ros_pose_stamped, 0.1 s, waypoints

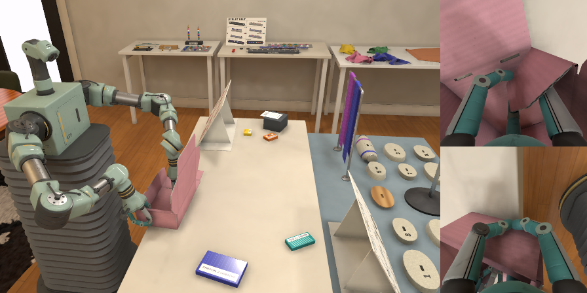R 448 -197 20, 38 4 -92, -77 56 -30, 8, tips 0 -9 145, 6 1 142, -18 9 145. L 536 13 16, 12 -3 -99, 99 9 12, 0, tips 0 5 146, 11 -2 145, -6 -4 145. Base. Camera 896 -1203 942, -13 86 -48, 99 14 -2
right_pose: {position: {x: 0.4480, y: -0.1974, z: 0.0199}, orientation: {x: -0.462, y: 0.865, z: -0.074, w: 0.182}}
right_gripper: {position: 0.0076}
right_thumb: {thumb_x: 0.0000, thumb_y: -0.0093, thumb_z: 0.1449}
right_index: {index_x: 0.0061, index_y: 0.0010, index_z: 0.1422}
right_middle: {middle_x: -0.0177, middle_y: 0.0088, middle_z: 0.1449}
left_pose: {position: {x: 0.5356, y: 0.0126, z: 0.0163}, orientation: {x: 0.673, y: 0.737, z: 0.029, w: 0.058}}
left_gripper: {position: 0.0000}
left_thumb: {thumb_x: 0.0000, thumb_y: 0.0052, thumb_z: 0.1460}
left_index: {index_x: 0.0114, index_y: -0.0020, index_z: 0.1446}
left_middle: {middle_x: -0.0055, middle_y: -0.0037, middle_z: 0.1449}
base: {forward: 0.0000, left: 0.0000, turn_left: 0.000}

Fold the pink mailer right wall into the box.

right_pose: {position: {x: 0.4479, y: -0.1971, z: 0.0200}, orientation: {x: -0.467, y: 0.863, z: -0.053, w: 0.187}}
right_gripper: {position: 0.0007}
right_thumb: {thumb_x: 0.0000, thumb_y: 0.0066, thumb_z: 0.1352}
right_index: {index_x: -0.0117, index_y: -0.0069, index_z: 0.1300}
right_middle: {middle_x: 0.0046, middle_y: -0.0026, middle_z: 0.1316}
left_pose: {position: {x: 0.5313, y: 0.0141, z: -0.0056}, orientation: {x: 0.675, y: 0.736, z: 0.022, w: 0.049}}
left_thumb: {thumb_x: 0.0000, thumb_y: -0.0060, thumb_z: 0.1400}
left_index: {index_x: -0.0030, index_y: 0.0019, index_z: 0.1379}
left_middle: {middle_x: 0.0060, middle_y: 0.0032, middle_z: 0.1377}
base: {forward: 0.0001, left: 0.0006, turn_left: 0.000}
